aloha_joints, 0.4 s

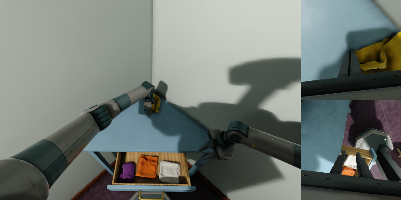R joints 21 63 -55 125 -120 71 -40, 372 -288 873, -1 24 -97, -100 -7 0, 35. L joints 54 2 -67 49 -133 79 -46, 697 16 813, 5 0 -100, 100 2 5, 4. Torso joints 874. Base. Head 0 49. Camera 132 -3 1597, 66 0 -75, 0 -100 0
[0.939, 0.033, -1.161, 0.860, -2.319, 1.379, -0.798, 0.03, 0.364, 1.093, -0.953, 2.190, -2.097, 1.246, -0.700, 0.27, 0.874, 0.000, 0.000, 0.000, 0.000, 0.848]

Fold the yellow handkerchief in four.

[0.944, 0.022, -1.161, 0.827, -2.315, 1.367, -0.815, 0.05, 0.366, 1.093, -0.953, 2.189, -2.096, 1.246, -0.701, 0.27, 0.874, 0.000, 0.000, 0.000, -0.001, 0.848]
